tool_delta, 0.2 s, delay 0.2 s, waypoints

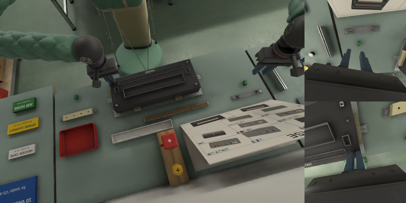R -235 583 319, 0 100 0, -97 0 -24, 8. L 391 562 321, 0 100 0, -100 0 7, 28. Camera 665, -8 94 34, 100 8 0

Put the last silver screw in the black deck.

R501500500501500500532 L500500500500500499500
